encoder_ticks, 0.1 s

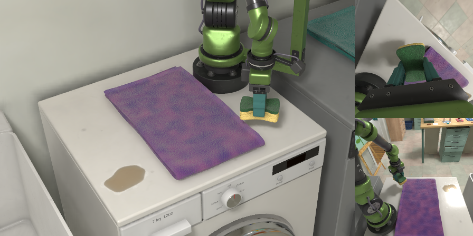R joints -20 6 28 135 -16 47 109, 186 204 87, -1 0 -100, 94 33 -1, 46. Camera 1302 676 966, -67 -43 -60, -51 86 -5
1822,2112,2371,3579,1867,2587,3288,46

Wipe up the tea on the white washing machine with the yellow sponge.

1895,2107,2329,3570,1871,2601,3111,45
